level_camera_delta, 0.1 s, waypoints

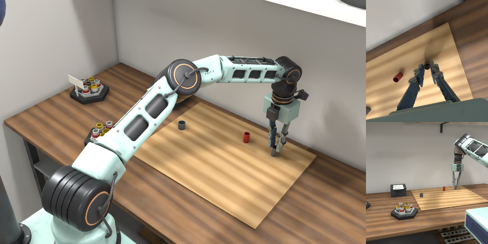R 314 846 1011, 5 100 4, 66 0 -75, 20. Base. Camera 907, 1 60 80, 100 -1 0

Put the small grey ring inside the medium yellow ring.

R499489501500500500496 B500500500
